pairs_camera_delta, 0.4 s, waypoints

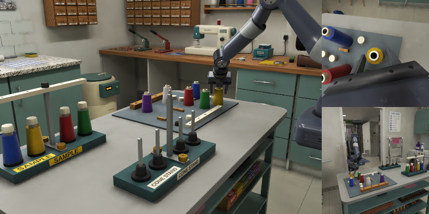R 294 -82 1533, 9 63 77, 99 4 -14, 61. Base. Camera 1274, -1 -95 -31

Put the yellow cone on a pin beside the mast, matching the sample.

position x=+0 y=+0 z=+0 grip=-43 | base forward=+0 left=+0 turn_left=+0.0
